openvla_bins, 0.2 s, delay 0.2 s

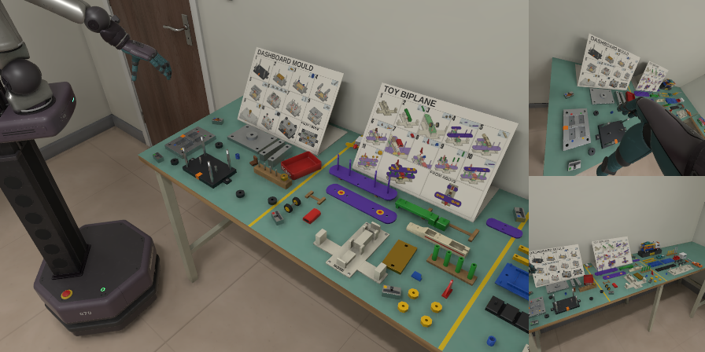R -381 -339 1452, 8 78 63, 99 -13 3, 96, tips 15 -12 123, 21 106 124, 4 106 125, -13 107 122, -28 104 102. Base. Camera 941, -8 -77 -63

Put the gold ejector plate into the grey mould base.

128 128 128 128 128 128 255 128 128 128 128 128 128 128 128 128 128 128 128 128 128 128 134 82 146
